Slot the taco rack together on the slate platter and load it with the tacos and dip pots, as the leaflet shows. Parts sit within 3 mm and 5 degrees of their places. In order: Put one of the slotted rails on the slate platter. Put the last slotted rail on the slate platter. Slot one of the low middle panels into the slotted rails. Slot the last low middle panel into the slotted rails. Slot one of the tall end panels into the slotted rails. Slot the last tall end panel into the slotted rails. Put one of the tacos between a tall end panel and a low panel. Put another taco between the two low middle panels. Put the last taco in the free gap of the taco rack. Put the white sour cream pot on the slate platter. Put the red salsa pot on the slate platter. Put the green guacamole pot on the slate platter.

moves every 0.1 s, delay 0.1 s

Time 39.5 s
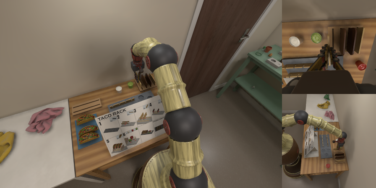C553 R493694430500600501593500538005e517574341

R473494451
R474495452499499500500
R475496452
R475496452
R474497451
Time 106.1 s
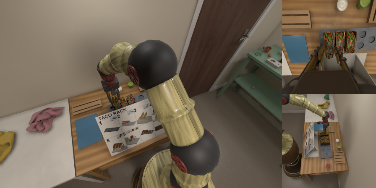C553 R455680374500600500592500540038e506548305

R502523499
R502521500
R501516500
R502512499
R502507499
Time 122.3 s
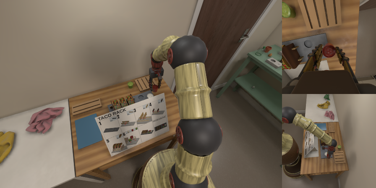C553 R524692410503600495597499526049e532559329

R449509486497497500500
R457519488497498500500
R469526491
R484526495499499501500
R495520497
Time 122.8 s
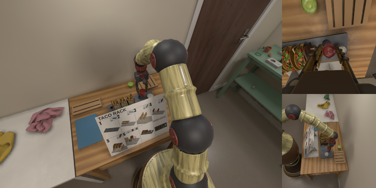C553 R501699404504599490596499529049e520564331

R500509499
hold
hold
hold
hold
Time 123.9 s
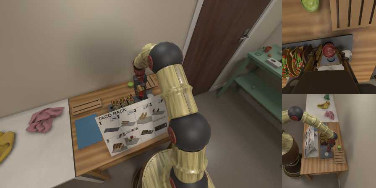C553 R500705404504599490595500530049e519567333

hold
Re498502508
hold
hold
R500502499
R500505499
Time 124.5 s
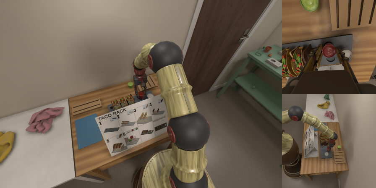C553 R500705404504599490595500530049e519566333

R500506500
R500503502
R501502500503500501500
R502502497505500502500
R502503496507500503500
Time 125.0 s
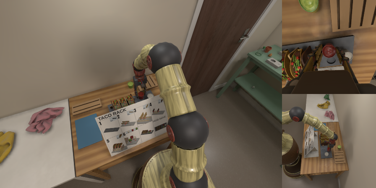C553 R500708404503600491595499530050e518568334

R502502497507500503500
R502502497
hold
R501499499500500500500
hold
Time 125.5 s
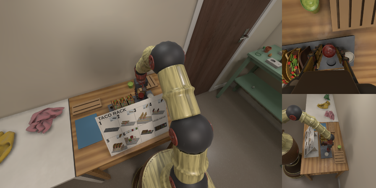C553 R500709404500600500595500530050e519565332

hold
R501499499500500500515
R501499500500500500510
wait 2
R501499499
hold
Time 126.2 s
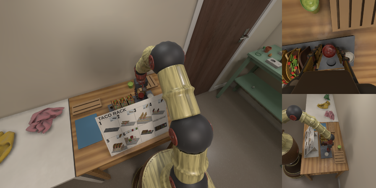C553 R500709403500600500595500530054e519565332

hold
hold
hold
hold
R501488500
R499478502500501500500
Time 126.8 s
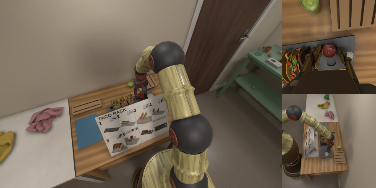C553 R500709403500600500595500530060e519565331

R493469511
R485470521500502500506
R477477534500503500500
R472487541500504500500
R470497544500504500500
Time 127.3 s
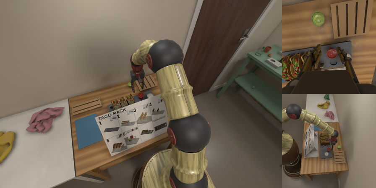C553 R493697414500600500596500527061e517564332

R469502544500504501500
R472508541501503501500
R476512535501503501500
R485515523
R492514512
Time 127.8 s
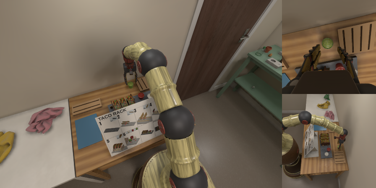C553 R479701434500600499598500521066e510581344

R498508503502501500500
hold
hold
hold
hold
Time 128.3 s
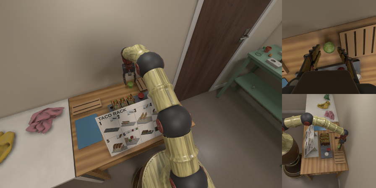C553 R477704436501600500598499520066e508585347

R502508500500500501500
R503516500
R503519499
R501513500500500500478
R501507499
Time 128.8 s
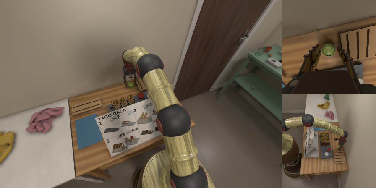C553 R478710436500600500598500520066e508588348

R501503498
hold
hold
hold
hold
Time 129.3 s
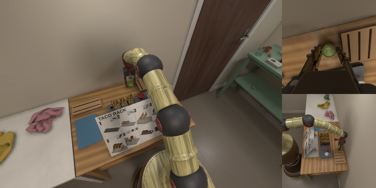C553 R478712436500600500598500520050e508590349

hold
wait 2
R501487499
R501475499
R501465500
R502467498
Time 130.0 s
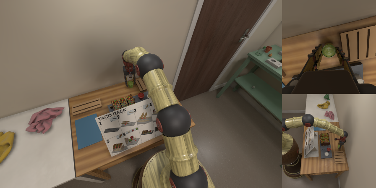C553 R478708435500600500598500520049e508587347

R501477499
hold
hold
hold
hold
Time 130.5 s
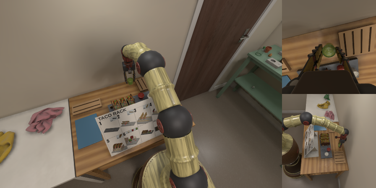C553 R478700436500600500598500520049e509583346

hold
hold
R502497498
hold
hold
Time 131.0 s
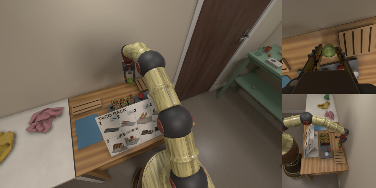C553 R478700436500600500598500520049e509583345

hold
R505495493500501500500
R510491485499502500500
R517486473499504501500
R523484463498506501500
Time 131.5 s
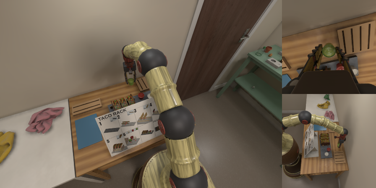C553 R480698432500600499598500518049e510580343

R528485457497508500500
R529487456496509500500
R529489456496509499500
R529491456496508499500
R529493455496508499500
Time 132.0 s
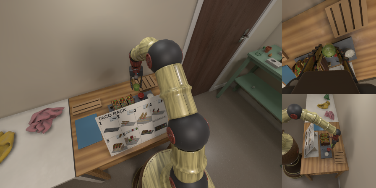C553 R493692411499600496600501504049e517564331

R529497455496508500500
R528504457496508500500
R526512460496507499500
R520522470497506499500
R512528481
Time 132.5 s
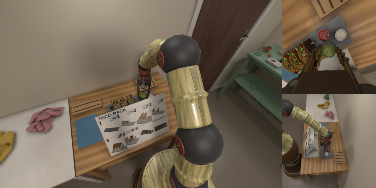C553 R505695390499600491600501491049e524554321

R506526491499502500500
R503519497
R501508499
R501502498
hold
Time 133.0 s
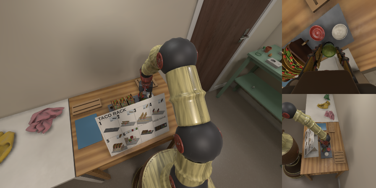C553 R507705387498599489599500488049e524558324

hold
hold
hold
hold
R501499500
hold
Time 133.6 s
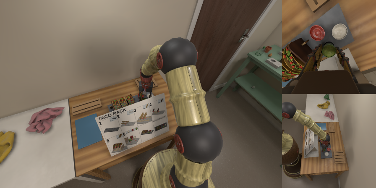C553 R507705387498599490599500488049e524558324

hold
R501498500
hold
hold
R501502499
R501505499
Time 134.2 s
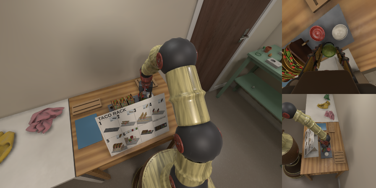C553 R507705387498599490599500488049e524558325

R501506500
R501503501
R501502500503500499500
R501503498506500499500
R501503496508500499500
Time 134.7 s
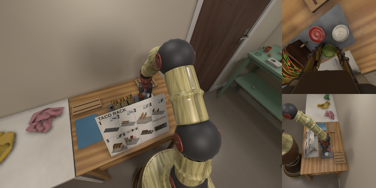C553 R507708387499600491599500488049e524560326

R500502496507500500500
R500501497504499500500
R501501499
R501500500500500500500
hold
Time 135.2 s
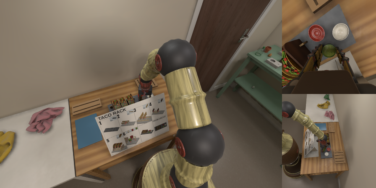C553 R507709387500600500599500489049e523558323

hold
R501500499500500500515
R501499499500500500511
hold
hold
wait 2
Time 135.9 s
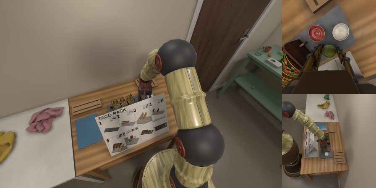C553 R507709387500600500599500489057e523558322

hold
hold
hold
R501494499
R501488499
R501480499
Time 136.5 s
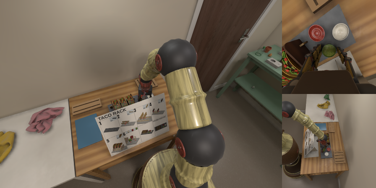C553 R507708386500600500599500489060e523558322

R501473500
R502465501
R503460502500500500520
R505457505
R506458509
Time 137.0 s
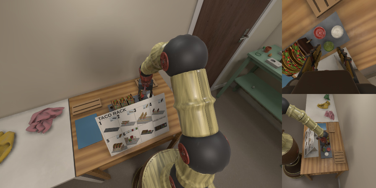C553 R508693387500600500599500489060e525551315

R509468513
R510479516
R508491511499500500500
hold
hold
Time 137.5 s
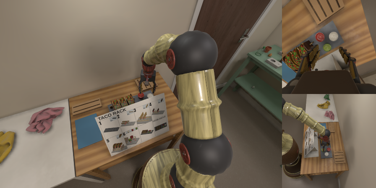C553 R511682393500600500599500489080e528547312

hold
hold
hold
hold
hold
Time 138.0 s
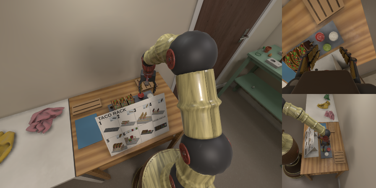C553 R511682393500600500599500489080e528547312

hold
hold
hold
hold
hold
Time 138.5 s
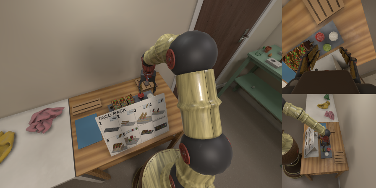C553 R511682393500600500599500489080e528547312

hold
hold
hold
hold
hold
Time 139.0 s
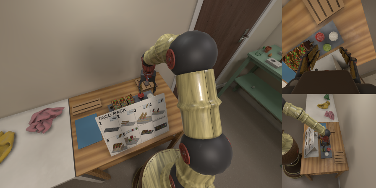C553 R511682393500600500599500489080e528547312

done
